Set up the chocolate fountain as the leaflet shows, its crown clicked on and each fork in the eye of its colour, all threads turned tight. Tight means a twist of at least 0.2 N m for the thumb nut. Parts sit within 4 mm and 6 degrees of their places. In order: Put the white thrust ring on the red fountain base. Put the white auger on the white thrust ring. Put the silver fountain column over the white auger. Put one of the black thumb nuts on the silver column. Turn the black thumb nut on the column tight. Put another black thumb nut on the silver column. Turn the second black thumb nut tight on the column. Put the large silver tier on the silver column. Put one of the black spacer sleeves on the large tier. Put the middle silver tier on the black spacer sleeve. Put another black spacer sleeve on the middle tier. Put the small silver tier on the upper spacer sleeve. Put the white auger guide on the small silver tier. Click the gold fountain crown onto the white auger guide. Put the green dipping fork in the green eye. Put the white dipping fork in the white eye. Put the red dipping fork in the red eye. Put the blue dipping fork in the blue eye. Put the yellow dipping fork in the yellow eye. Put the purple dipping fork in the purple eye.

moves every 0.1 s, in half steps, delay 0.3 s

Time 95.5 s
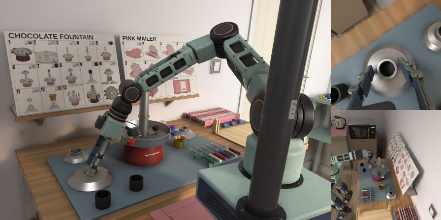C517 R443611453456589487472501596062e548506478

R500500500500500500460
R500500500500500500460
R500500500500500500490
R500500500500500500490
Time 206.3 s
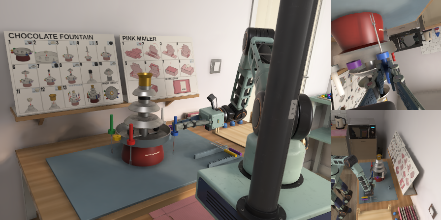C517 R516589497410512458542500409011e576506480

hold
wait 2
R516498508
R533496515501498498495
R547498516502494494500
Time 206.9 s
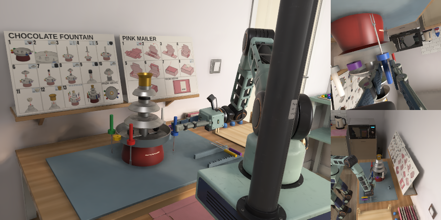C517 R516590497410512458542500409021e576506480

R550504508505488491500
R546518492512474481500
R538530478520462471500
R533532480525454467500
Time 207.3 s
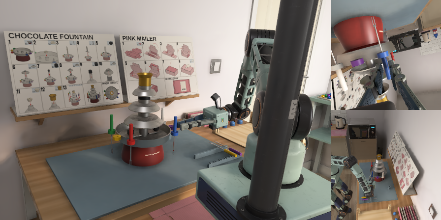C517 R522589500411514457544500410016e578507480

R538530491530452466500
R543524506533450470500
R547518518534450472500
R548518525537452476500
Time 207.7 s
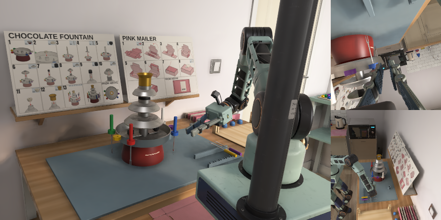C517 R532595497432539438568501427016e569504479

R550516532539452481500
R553512535541452483500
R553510540542452486500
R552510537542452490500
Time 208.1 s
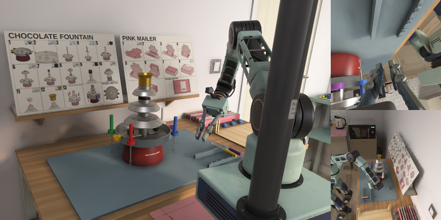C517 R541599500463564433588501452016e562500477

R552512532543452495500
R551510524544452497500
R547510516544454502500
R544510508545452506500
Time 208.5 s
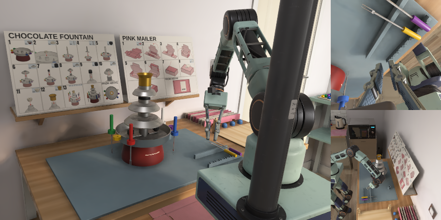C517 R553602507492585448599501486016e556492472

R542510501543452510500
R540510491540454513500
R536510484537458516500
R526508482527466513500
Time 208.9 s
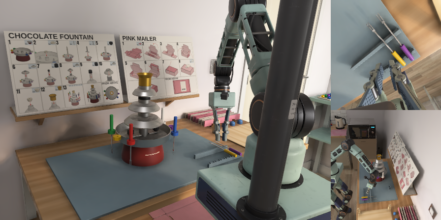C517 R563604511504597478597501522016e558478460

R516506485518478509500
R508504490511486506500
R507502494505492504500
hold
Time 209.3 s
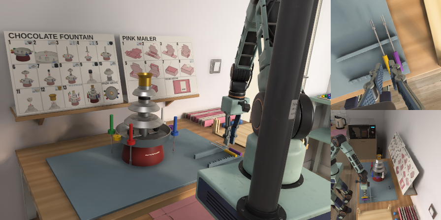C517 R571606508497600505586500551016e569468449

R500500500
hold
hold
R499512502
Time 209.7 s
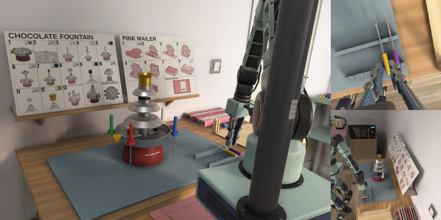C517 R572607506493599509582500557016e573467447

R499526504
R499534504
R498534506502500501500
R497530503
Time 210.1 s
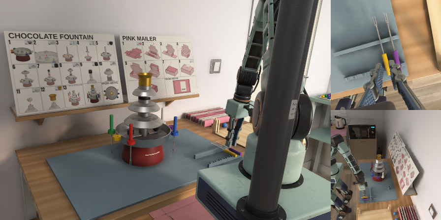C517 R572609507493599509582500557016e573468449

R497520501
R500512500
R500506500
hold
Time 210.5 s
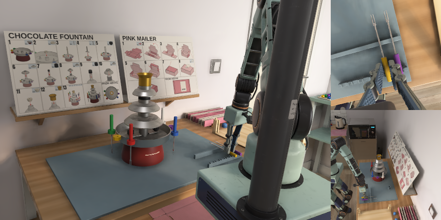C517 R571615507493599509582500557016e574471453

R500502500
R500502500500500500483
hold
hold
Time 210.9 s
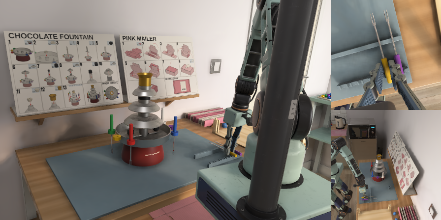C517 R571616507493599510582500557016e574472454

hold
hold
hold
hold
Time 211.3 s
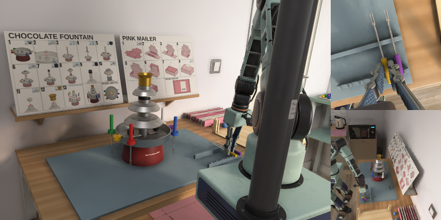C517 R571617507493599510582500557012e574472454

hold
R500482500
R498460499498498499500
R494436493495494496500
R484420485492486493500
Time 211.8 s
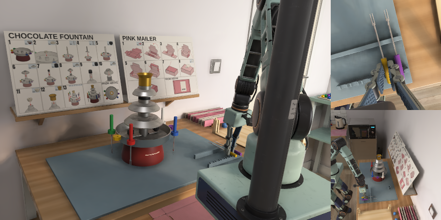C517 R571615507493599510582500557011e574471453

R465408468484472485500
R449402453474460477500
R437406446473454470500
R430412443474450467500
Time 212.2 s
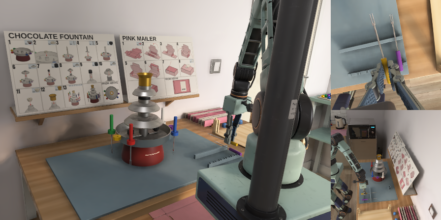C517 R569601505496600505577500564011e571466446

R421420442477450466500
R417432443477452464500
R410440444483450461500
R405450447487450461500
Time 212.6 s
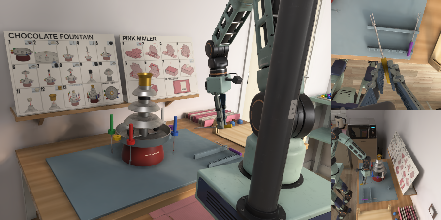C517 R555582494519598490551499586011e560460434

R397460444490450458500
R392470446495450457500
R385480448499450459500
R383488447502452460500
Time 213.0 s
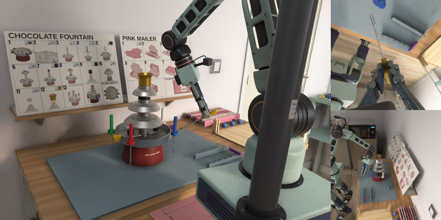C517 R536569482549587492516500599011e550460430

R382494451506452462500
R378496454510452463500
R378496460513452464500
R377492468516452463500
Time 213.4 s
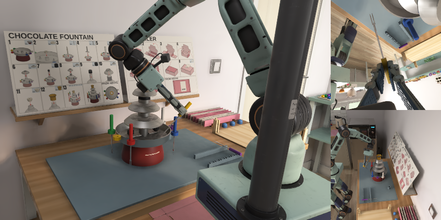C517 R512564471572568514480501598011e531466431

R377486481520450465500e397570427
R380480495523450468500e409562395
R388468519526452471500e432552393
R399464545526454476500e453546409
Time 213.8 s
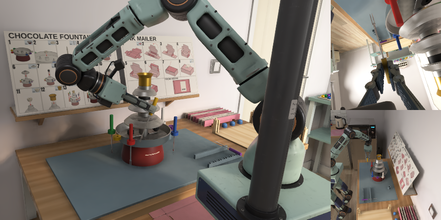C517 R485562464577544547447502585011e507481427

R426482555520464482500e469538447
R449508549513476488500
R475526533507486494500
R492530516
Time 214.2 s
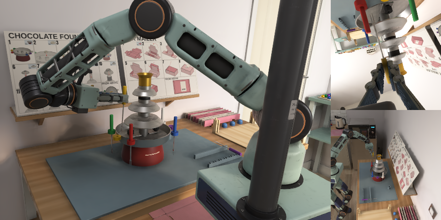C517 R463556470563518576423502564011e492493406

R499522504
R499514502
hold
R502504501
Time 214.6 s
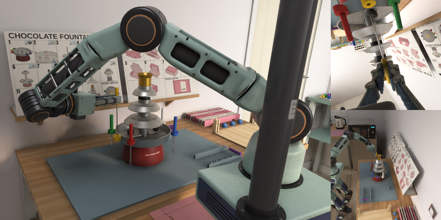C517 R458561475557512581418502557011e487500404

hold
hold
hold
R500508500502500501500
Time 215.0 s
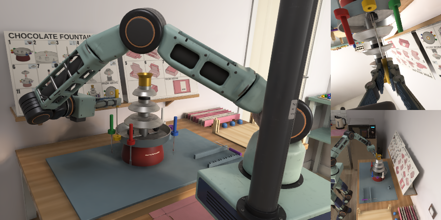C517 R458562475557513581418502557011e487500405

R499514502
R499516502502498501500
R500514500
R501514498
R500516500
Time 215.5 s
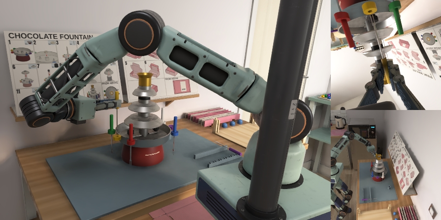C517 R458564476557512581418502557011e487501405

R500530500
R500546500
R500562500
R500568500
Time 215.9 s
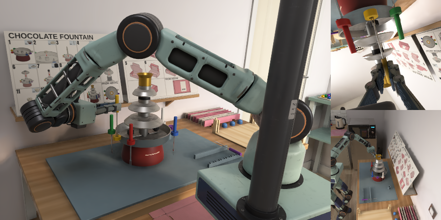C517 R458569476556512582418501557011e485504405

R500566500
R500560500
R500542500
R500524500
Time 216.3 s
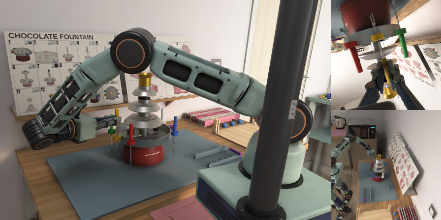C517 R458581476556512582418501557011e482511405

R500514500
R500508500
R500504500
R500502500500502500510
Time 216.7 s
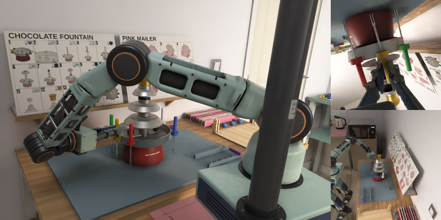C517 R458589475556512582418501557011e480518405

hold
hold
hold
hold
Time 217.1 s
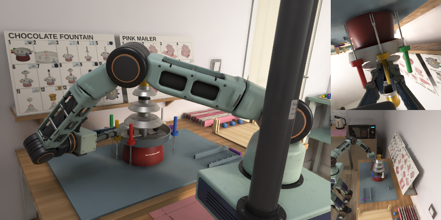C517 R458590475557512581418501557020e480519406

hold
R490498486
R481496471500500500495
R477494455
R485492445497504503500
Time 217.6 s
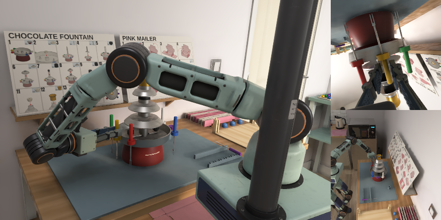C517 R458590475557512581418501557021e479520405

R521492433491514507500
R560492433485524511500
R598494451478536519500
R620498477473548526500
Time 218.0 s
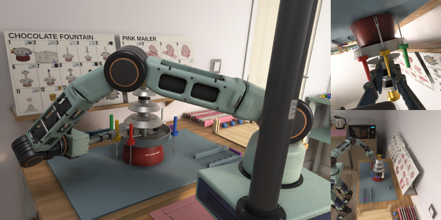C517 R455589465559515580419501559016e480518401

R632502501473552532500
R634504514476554536500
R631504522480554537500
R628506529481554538500
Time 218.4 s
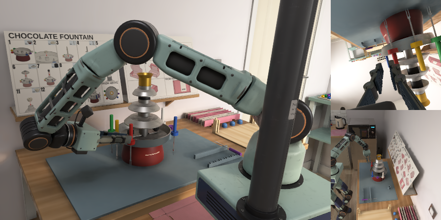C517 R476588456574536557438501579016e489498410

R626506535485552539500
R626506539491552541500
R623506542495550541500
R622506546498550540500
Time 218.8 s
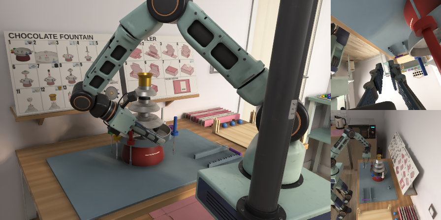C517 R504589461575563521472501596016e510477424

R620508550502550539500
R616508555506550541500
R613510558510550540500
R611510563514550537500
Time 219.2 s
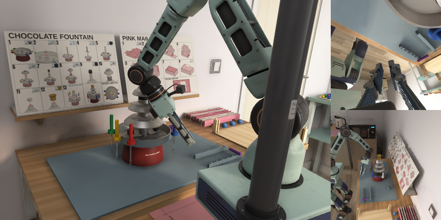C517 R530590470555584494510501600016e534465430

R607512573519550535500
R601514579521548534500
R595516587525548531500
R586522595527548530500
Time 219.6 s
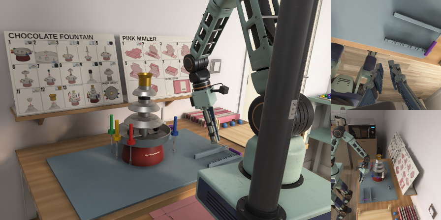C517 R551592481527595486542501591016e548461432

R567534589526540523500
R548544576520530514500
R522544549512518509500
R504538523507508505500
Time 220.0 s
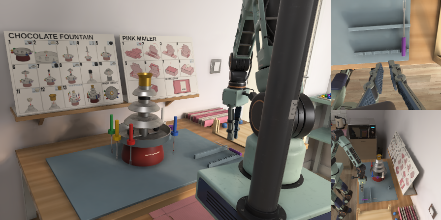C517 R574597502498600501575501567016e565464443

R497524507
R496512500
R498506499
R498504499
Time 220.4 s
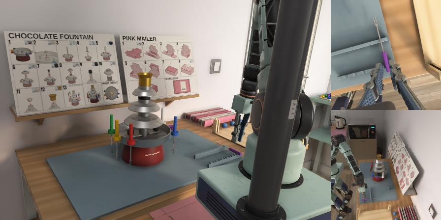C517 R579605511493599509582501557016e569469450

hold
hold
hold
R499512502
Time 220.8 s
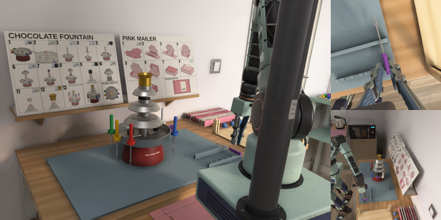C517 R578607511493599509582500558016e569469450

R499524502
R497534503
R497536503
R497530503
R499520502
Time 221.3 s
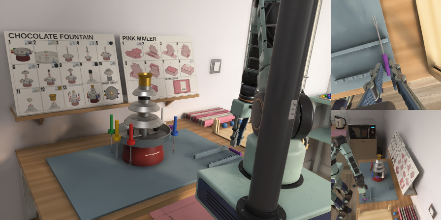C517 R578610511493599509582500558016e570471453

R499512502
hold
R500504500
R500502500501500498483
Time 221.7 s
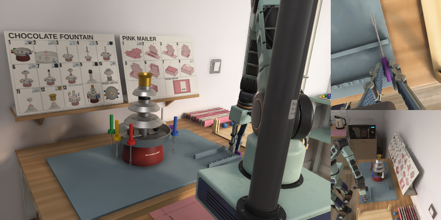C517 R578616512493599509582500558016e570474456

hold
hold
hold
hold
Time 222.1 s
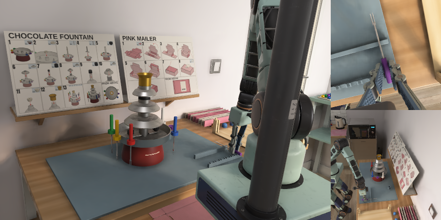C517 R578617512493599509582500558016e570474457

hold
hold
hold
R500482500
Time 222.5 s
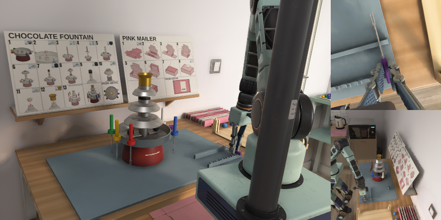C517 R578617512494599510582500558011e570474457

R497460497498502499500
R486438491489514494500
R473430481479526488500
R459438474468538483500
R450454468461546483500
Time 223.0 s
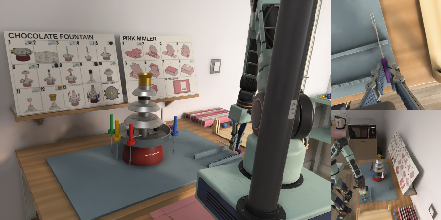C517 R577611511494599508583500556011e566471452

R446462469456548486500e433532524
R443462470455548489500
R439460470453550493500
R433458473454550497500
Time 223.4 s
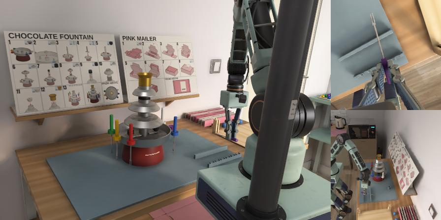C517 R570600506503599489594501534011e554470451

R429456478454550502500
R424454480455550506500
R418450486457552512500
R413446493458552514500
